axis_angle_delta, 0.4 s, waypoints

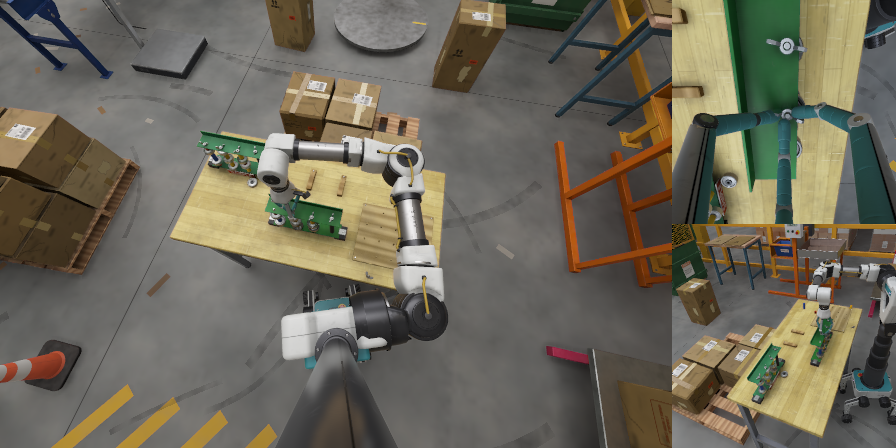R 450 117 186, 1 1 -100, -63 78 0, 9, tips 0 -13 198, 16 8 199, -1 1 194. Base. Camera 52 -3 1041, 35 -5 -93, -13 -99 0

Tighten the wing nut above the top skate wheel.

position: -0.9 -0.5 0.0; rotation: -0.08 0.06 -0.99 1.9; gripper: 0.0; thumb: 0.0 1.0 -0.3; index: -1.7 -0.8 -0.6; middle: 0.3 -0.2 -0.1
base: 0.0 0.0 0.0
